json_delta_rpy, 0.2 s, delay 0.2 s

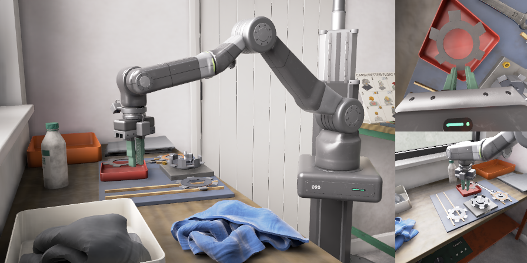R 474 -564 56, -1 0 -100, -91 41 0, 18. Camera 1455 -118 312, -95 -26 -16, -26 97 -1

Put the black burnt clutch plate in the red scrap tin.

{"arm": {"position": {"x": 0.7, "y": -0.8, "z": -1.4}, "grip": 0.00}}
